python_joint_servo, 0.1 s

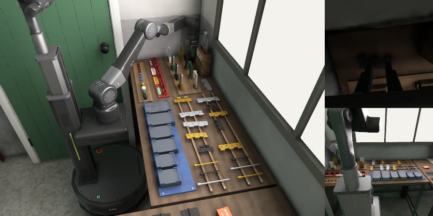R joints -38 62 29 -2 87 40, 678 388 51, 5 0 -100, -3 -100 0, 21. Torso joints 359. Base. Camera 199 -1134 881, 13 76 -64, 98 -18 -2
arm.servo_j([-0.660, 1.078, 0.508, -0.033, 1.512, 0.696])
arm.gripper.move(0.021)
torso.move(0.359)
base.move(0.000, 0.000, 0.000)

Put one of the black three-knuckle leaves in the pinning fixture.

arm.servo_j([-0.639, 1.192, 0.326, 0.041, 1.656, 0.747])
